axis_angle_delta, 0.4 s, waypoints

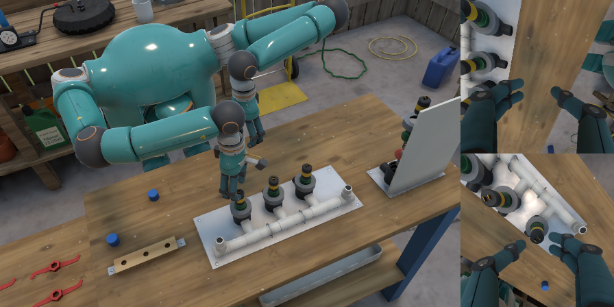R 483 90 1002, 1 1 -100, 72 -70 0, 36, tips 0 -27 146, 12 26 146, -12 26 147. L 335 180 1013, -1 -1 -100, -97 -23 1, 42, tips 0 30 145, 12 -29 147, -12 -29 146. Base. Camera 1011 -71 1725, -65 19 -73, 37 93 -9

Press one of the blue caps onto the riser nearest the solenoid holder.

right position: -2.8 -13.4 1.7; rotation: -0.14 0.06 -0.99 2.0; gripper: 4.2; thumb: 0.0 -0.4 0.0; index: 0.0 0.3 0.0; middle: 0.0 0.3 0.0
left position: -1.0 -10.0 -1.9; gripper: 4.2; thumb: 0.0 0.0 0.0; index: 0.0 0.1 0.0; middle: 0.0 0.0 0.0
base: 0.0 0.0 0.0
